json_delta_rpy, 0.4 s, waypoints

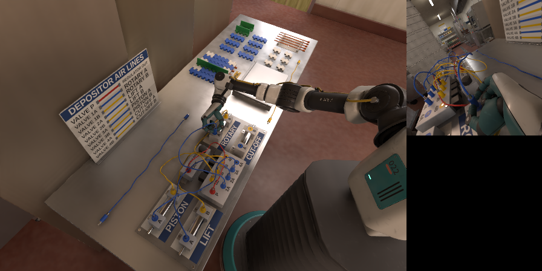R 395 -379 902, -32 84 -44, 93 37 5, 3, tips 19 34 106, 18 61 108, 7 43 70, -10 40 63, -21 39 56. Base. Camera 502 201 1688, -5 -58 -81, -100 0 7

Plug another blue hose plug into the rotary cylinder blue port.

{"arm": {"position": {"x": 1.4, "y": -0.9, "z": 9.4}, "rotation": {"roll": -1.1, "pitch": 2.6, "yaw": 0.5}, "grip": 0.10, "thumb": {"thumb_x": -2.0, "thumb_y": -4.8, "thumb_z": 0.2}, "index": {"index_x": -1.1, "index_y": 3.3, "index_z": -0.1}, "middle": {"middle_x": -0.5, "middle_y": 0.4, "middle_z": 3.3}, "ring": {"ring_x": 0.0, "ring_y": 0.2, "ring_z": 3.0}, "little": {"little_x": 0.4, "little_y": 0.3, "little_z": 3.3}}, "base": {"forward": -0.1, "left": 0.0, "turn_left": 0.0}}
